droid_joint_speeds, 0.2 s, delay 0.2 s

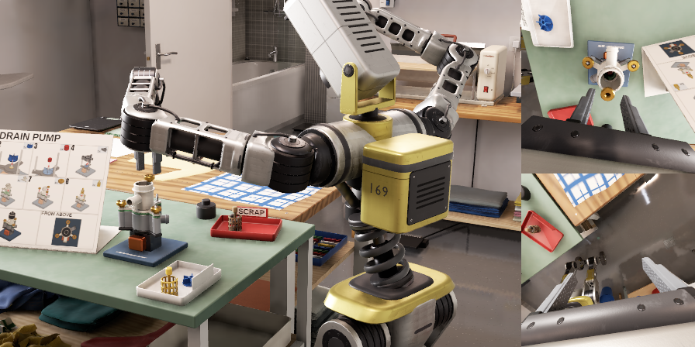R joints 144 63 -111 95 -63 115 -146, 370 -350 360, 0 0 -100, 0 -100 0, 110. L joints 103 37 -91 76 -81 99 141, 525 220 214, 0 0 -100, 98 19 0, 44. Torso joints 444. Base. Camera -962 1222 704, 71 -65 -27, -68 -74 0

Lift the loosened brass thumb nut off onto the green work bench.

[0.00, 0.00, 0.00, 0.00, 0.00, 0.00, 0.00, 0.00, -0.04, 0.01, -0.01, 0.04, -0.02, -0.05, 0.02, 0.60, 0.000, 0.000, 0.000, 0.00]
